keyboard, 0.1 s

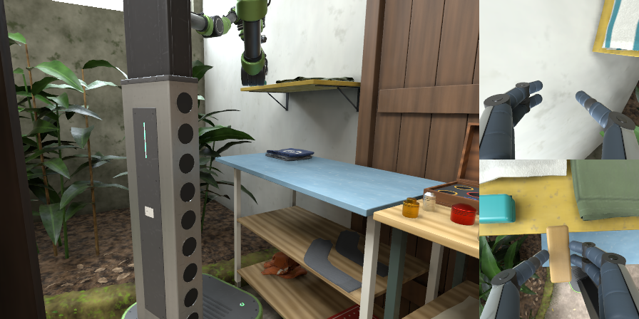R 98 -211 1553, 28 94 17, 54 0 -84, 29, tips 0 -23 145, 12 23 146, -12 23 146. L 121 -388 1945, 72 53 45, -45 85 -28, 50, tips 0 34 145, 12 -33 147, -12 -33 146. Base. Camera 1073, 0 18 98, 100 0 0

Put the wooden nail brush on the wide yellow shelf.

R> d14 w16 k1 e1 j1 x15 L> x1
